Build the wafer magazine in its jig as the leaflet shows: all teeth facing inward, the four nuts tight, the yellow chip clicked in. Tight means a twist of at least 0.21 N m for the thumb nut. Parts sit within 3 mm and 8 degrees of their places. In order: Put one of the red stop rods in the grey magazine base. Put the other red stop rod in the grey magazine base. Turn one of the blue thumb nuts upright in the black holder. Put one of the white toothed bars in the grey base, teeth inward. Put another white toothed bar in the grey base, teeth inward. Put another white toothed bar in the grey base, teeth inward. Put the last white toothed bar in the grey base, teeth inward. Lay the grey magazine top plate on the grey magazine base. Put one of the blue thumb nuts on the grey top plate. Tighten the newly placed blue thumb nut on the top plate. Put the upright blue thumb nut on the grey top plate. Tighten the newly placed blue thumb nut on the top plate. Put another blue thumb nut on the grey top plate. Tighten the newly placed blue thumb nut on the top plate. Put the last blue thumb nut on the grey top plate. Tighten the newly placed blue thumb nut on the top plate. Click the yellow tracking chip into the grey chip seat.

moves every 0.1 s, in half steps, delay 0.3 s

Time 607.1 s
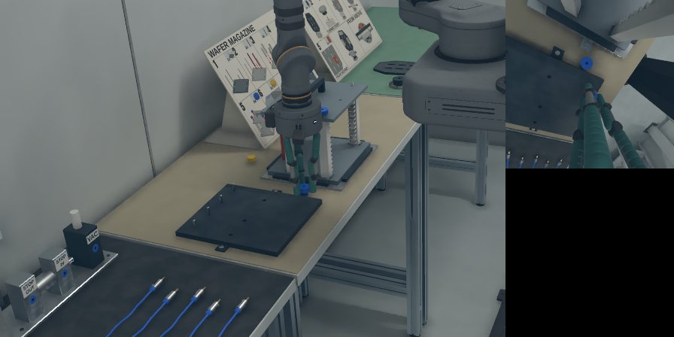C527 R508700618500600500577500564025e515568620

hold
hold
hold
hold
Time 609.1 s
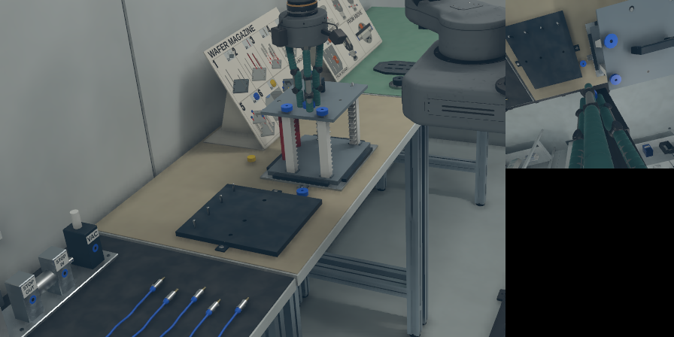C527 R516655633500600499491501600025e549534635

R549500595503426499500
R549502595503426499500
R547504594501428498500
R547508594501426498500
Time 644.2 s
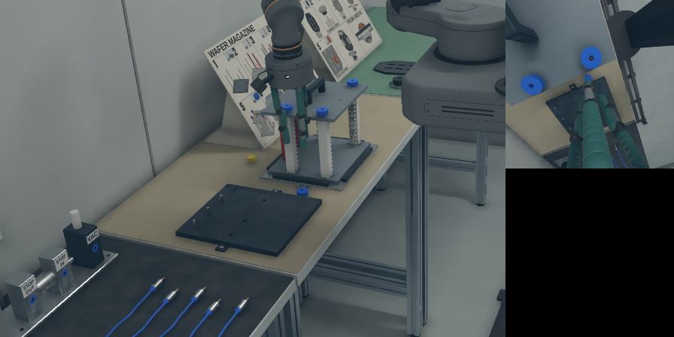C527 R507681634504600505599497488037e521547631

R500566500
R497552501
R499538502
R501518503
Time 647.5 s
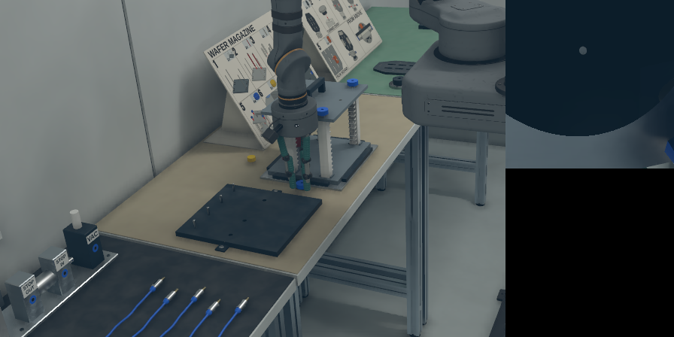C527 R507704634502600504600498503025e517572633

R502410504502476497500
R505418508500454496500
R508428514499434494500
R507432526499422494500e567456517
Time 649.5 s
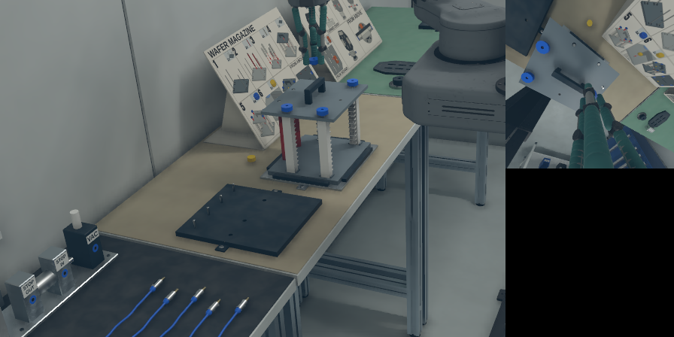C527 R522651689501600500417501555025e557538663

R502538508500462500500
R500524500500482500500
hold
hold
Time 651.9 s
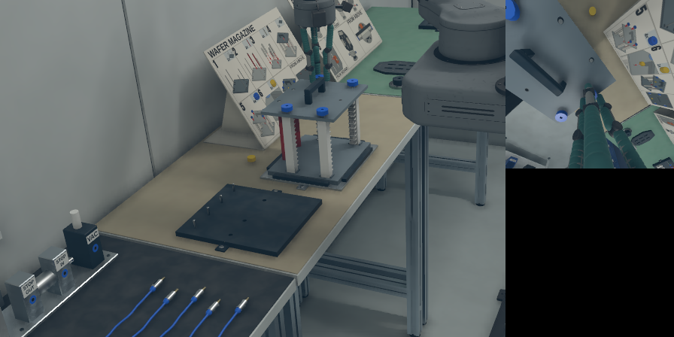C527 R524666699500600500414500552025e552547674

R500502500500618500500
R501502498500616500500e500500500
R501502498500620500500
R503502499500620500500
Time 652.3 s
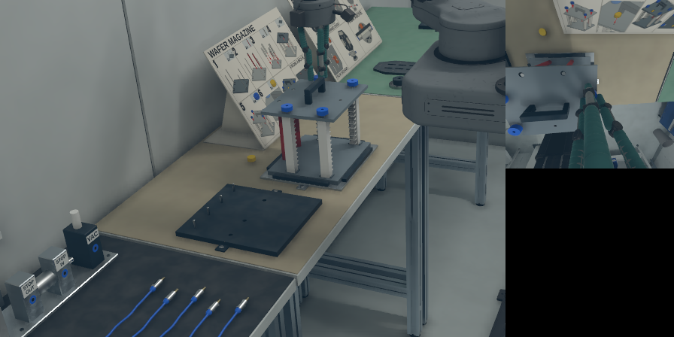C527 R524666699500600500487500599025e551546673

R503502499500618500500
R501502498500618500500
R501502498500620500500
R501502498500620500500
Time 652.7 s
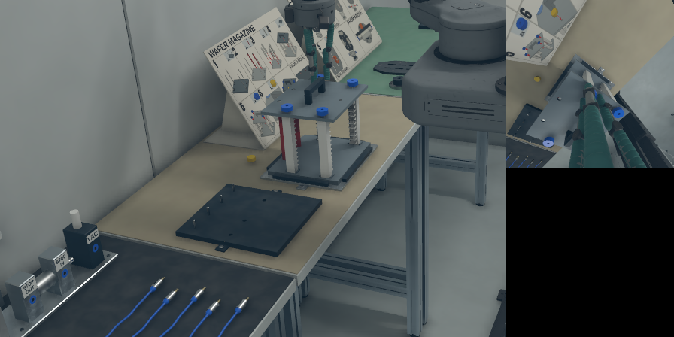C527 R524666699500600500569500573025e550546673

R501502498500618500500
R501502498500618500500
R501502498500620500500
R502502497500618500500
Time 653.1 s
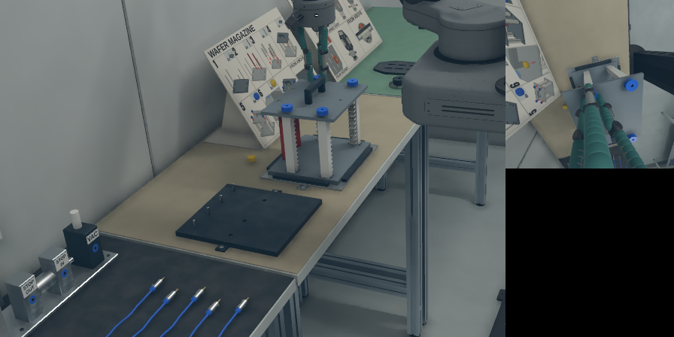C527 R524666699500600500600500492025e548545673

R502502497500620500500
R501502498500618500500
R501502498500618500500
R501502498500618500500
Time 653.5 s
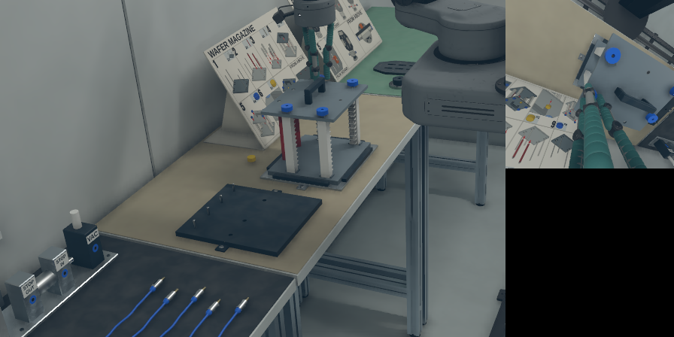C527 R524666699500600500556500417025e546544672

R501502498500608500510
R501502498500568500500
R501502498500526500500
hold
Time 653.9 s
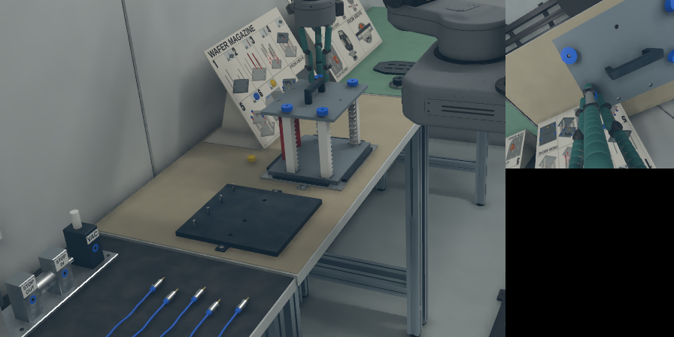C527 R524666699500600500472500404025e544544671

R500498500500492500500
R500498500500450500500
R500500500500406500500
R500502500500384500500e512500510
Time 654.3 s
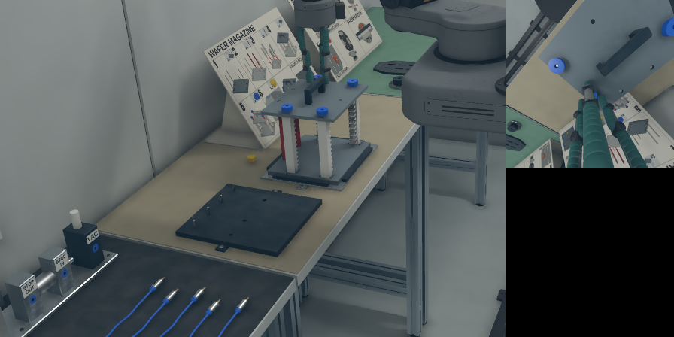C527 R524666699500600500453500412035e544544670

R499500502500380500500
R501500503500382500500
R500500500499382502500
R498500499499382502500
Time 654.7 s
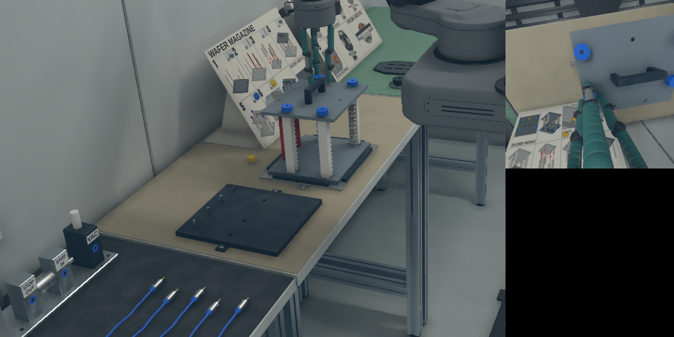C527 R524666698501600500521500402035e545544672

R500500500500384500500
R500500500500384500500
R500500500500382500500
R500500500500382500500
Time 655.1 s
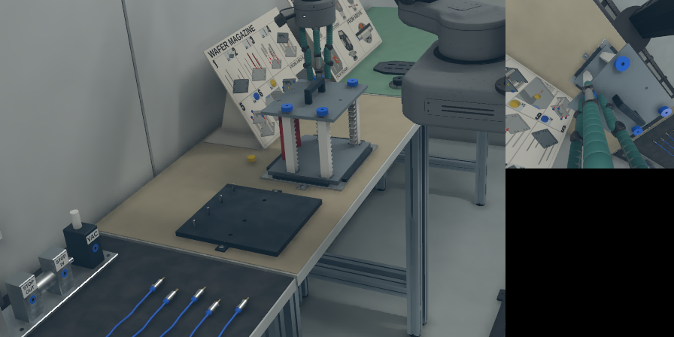C527 R524666699500600500589500455035e547545673

R500502500498382499500
R500502500498382499500
R500500500500382500500
R500500500499380502500
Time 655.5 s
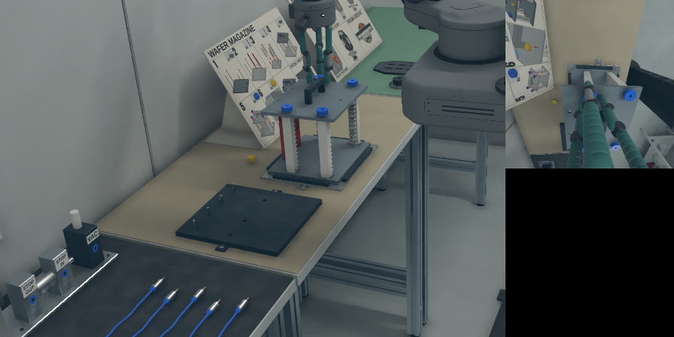C527 R524666699500600500591500541035e548545673

R500500500500382500500
R500502500500382500500
R500500500500382500500
R500500500500382500500
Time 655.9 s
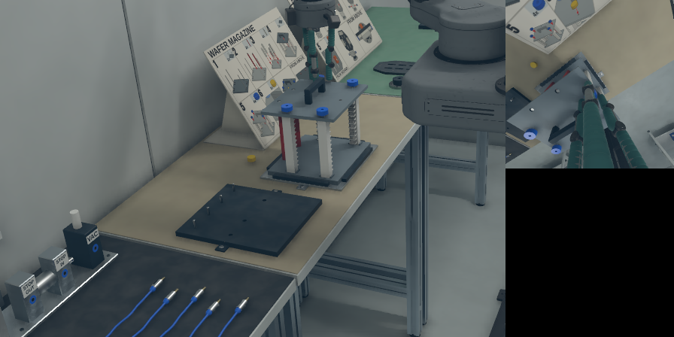C527 R524666699500600500526500597035e550546673

R500500500500382500500
R500502500500384500500
R500502500500382500500
R500500500500380500500
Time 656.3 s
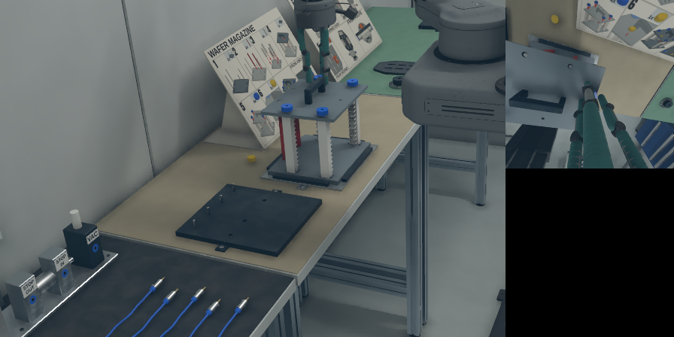C527 R524667698500600500441500580035e551546674

R500500500501390498500
R500500500500432500500
R499500502500476500500
hold
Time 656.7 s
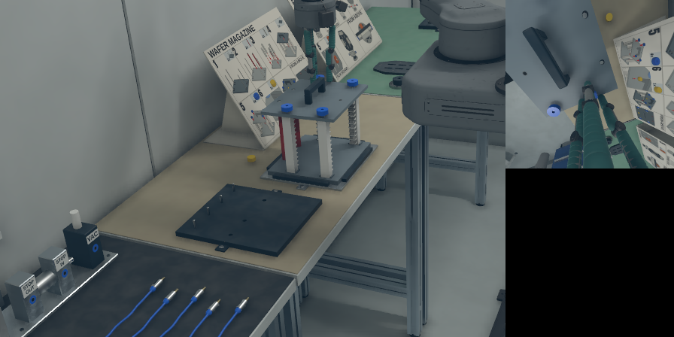C527 R524667699500600500400500505035e552547674

hold
R500500500500500500483
hold
hold
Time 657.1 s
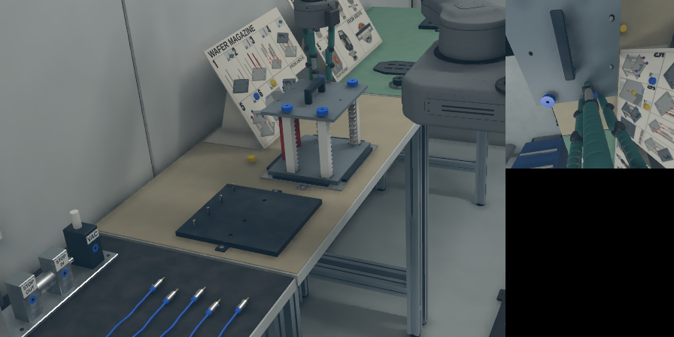C527 R524667699500600500401500485035e553548674

hold
hold
hold
R500500500500500500490
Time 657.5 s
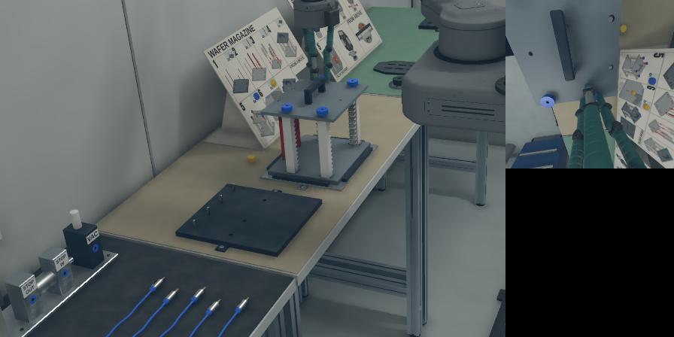C527 R524667699500600500401500485026e553548674

hold
R500500500500508500500
R502500501500550500500
R502500501500594500500e503500499
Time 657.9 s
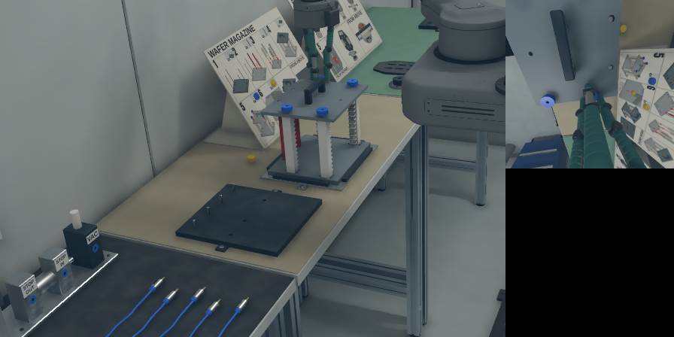C527 R524667699500600500401500485025e553548674

R502500501500616500500
R503500499500618500500
R503500499500618500500
R501500498500618500500
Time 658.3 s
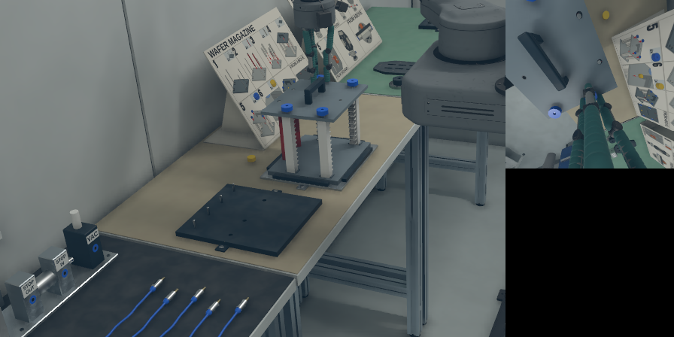C527 R524667699500600500405500532025e552548674

R501500498500618500500
R501500498500618500500
R501500498500618500500
R501500498500616500500
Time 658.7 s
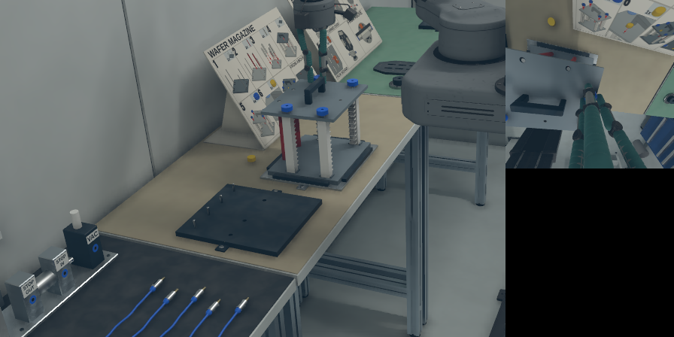C527 R524667699500600500465500594025e551547674

R501500498500618500500
R502500497500620500500
R502500497500618500500
R501500498500618500500
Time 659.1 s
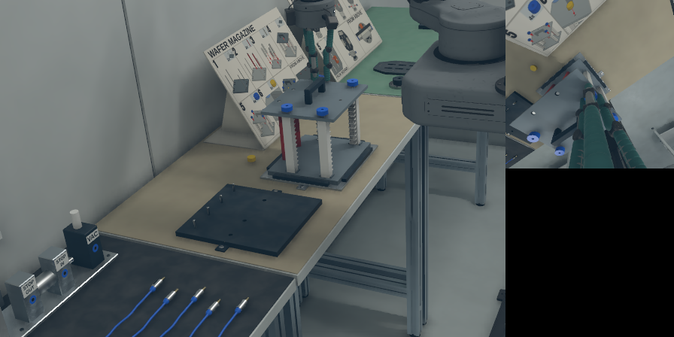C527 R524667699500600500551500586025e550546674

R501500498500618500500
R499500497500620500500
R499500497500618500500e498498499
R499500497500618500500
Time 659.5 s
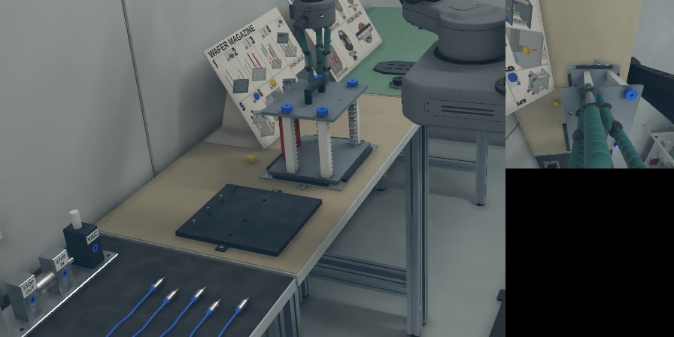C527 R524667699500600500599500514025e548545673

R501500498500616500500
R499500497500618500500
R499500497500620500500
R501500498500618500500
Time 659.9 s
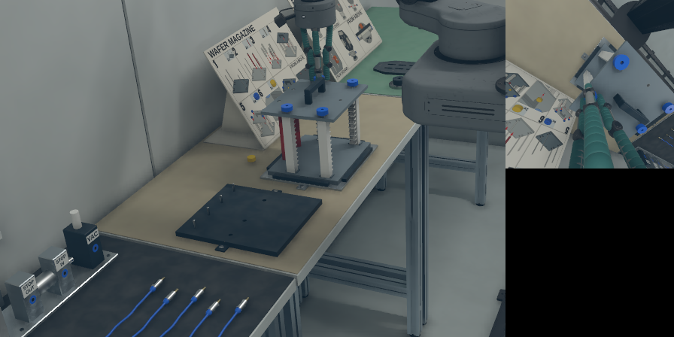C527 R524667699500600499573500432025e547545673

R501500498500618500500
R500500500500610500510
R500500500500570500500
R500500500500524500500
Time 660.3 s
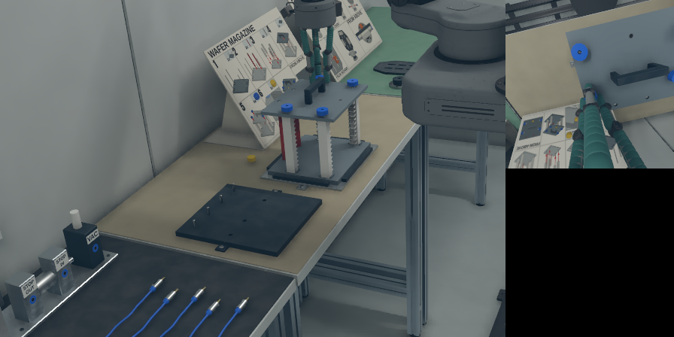C527 R524667699500600500493500400025e545545672

hold
R500500500500492500500
R500500500500450500500
R500500500500404500500
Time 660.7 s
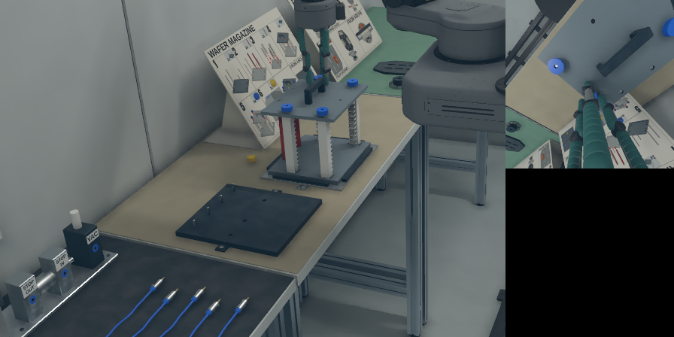C527 R524667698500600499452499412035e544545671

R499500502500384500500
R499500502500382500500
R500500500500382500500
R500500500500382500500
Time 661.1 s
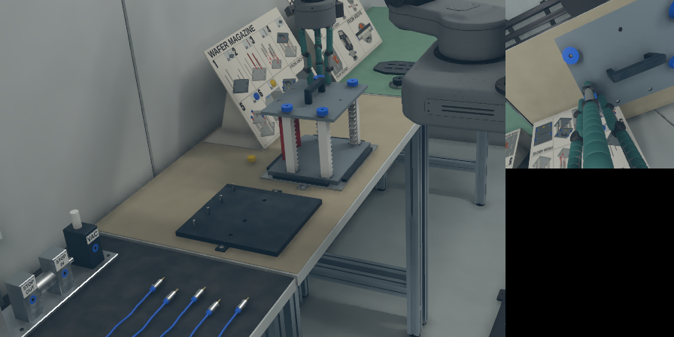C527 R524667698500600499498499400035e544545672

R500500500500382500500
R500500500499384502500
R500500500499382502500
R502500501500382500500e516504505
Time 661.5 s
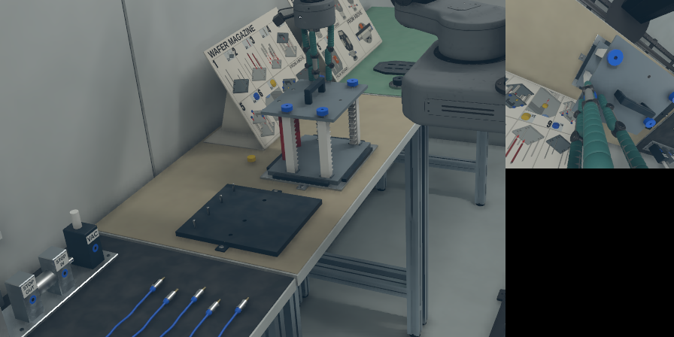C527 R524667699501600500577499436035e545545672

R500500500500382500500
R500500500500384500500
R500500500500382500500
R500500500498382499500
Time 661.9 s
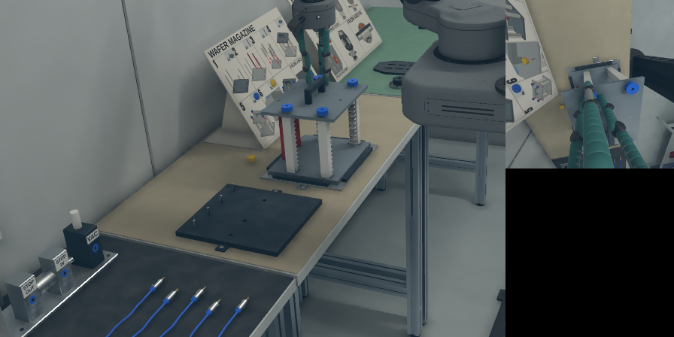C527 R524667699500600500598500520035e548545673

R500500500498382499500
R500500500499382502500
R500500500499382502500
R500500500500382500500
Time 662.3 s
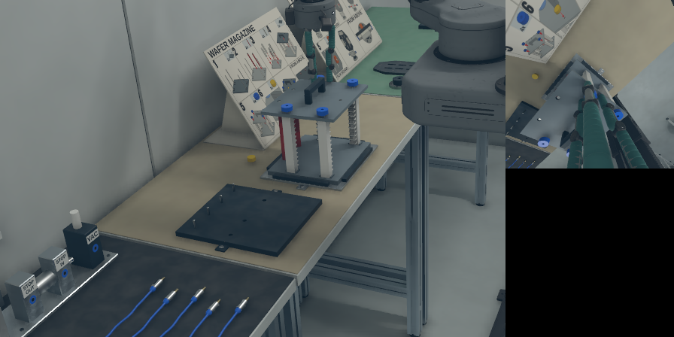C527 R524667699500600500546500589035e549546674

R500500500501384498500
R500500500500382500500
R500500500500382500500
R500500500500384500500
